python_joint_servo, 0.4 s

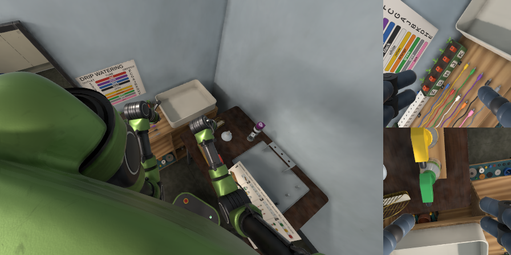R joints -51 20 85 -38 -88 -97, 486 173 315, 11 18 -98, -84 54 0, 69, tips 0 -44 145, 12 42 147, -12 43 147. L joints 41 -10 138 18 -106 45, 398 484 437, 46 63 -62, 15 -75 -65, 66, tips 0 42 145, 12 -41 147, -12 -41 146. Torso joints 828. Base. Camera 92 36 1069, 45 26 -86, 50 -87 0
right.servo_j([-0.885, 0.351, 1.483, -0.668, -1.536, -1.691])
right.gripper.move(0.069)
right.move_thumb(0.000, -0.044, 0.145)
right.move_index(0.012, 0.042, 0.147)
right.move_middle(-0.012, 0.043, 0.147)
left.servo_j([0.710, -0.175, 2.402, 0.305, -1.848, 0.793])
left.gripper.move(0.066)
left.move_thumb(0.000, 0.042, 0.145)
left.move_index(0.012, -0.041, 0.147)
left.move_middle(-0.012, -0.041, 0.146)
torso.move(0.828)
base.move(0.000, 0.000, 0.000)

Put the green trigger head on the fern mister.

finish()
